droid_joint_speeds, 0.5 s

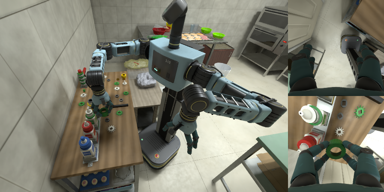R joints 92 20 -90 80 92 -90 -111, 515 -52 1062, 0 1 -100, -99 15 0, 30, tips 19 -23 130, 19 23 131, -19 23 131, -19 -24 131. L joints 103 86 -85 124 -79 104 -50, 362 341 1140, 0 0 -100, 0 -100 0, 112, tips 19 66 131, 19 -66 131, -19 -66 131, -19 66 131. Torso joints 780. Base. Camera 685 458 1628, -51 -55 -66, -76 65 5

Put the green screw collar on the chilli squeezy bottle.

[0.07, 0.13, -0.01, -0.31, 0.03, -0.06, -0.71, 0.86, 0.000, 0.000, 0.000, 0.000, 0.000, 0.000, 0.000, 0.000, 0.000, 0.000, 0.000, 0.000, 0.00, 0.00, 0.00, 0.00, 0.00, 0.00, 0.00, 0.00, 0.000, 0.000, 0.000, 0.000, 0.000, 0.000, 0.000, 0.000, 0.000, 0.000, 0.000, 0.000, 0.001, 0.000, 0.000, 0.000]
